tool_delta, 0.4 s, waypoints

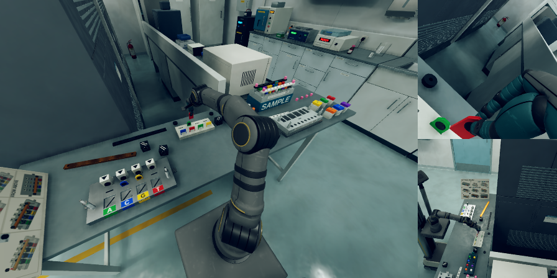R -98 445 635, -6 99 13, -42 -15 90, 0, tips 13 33 105, 14 45 106, 5 38 54. Base. Camera 584, 0 72 70, 100 0 0

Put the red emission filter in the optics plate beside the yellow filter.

R626399475499501501500t501507498i501492497m500500500 B500500500
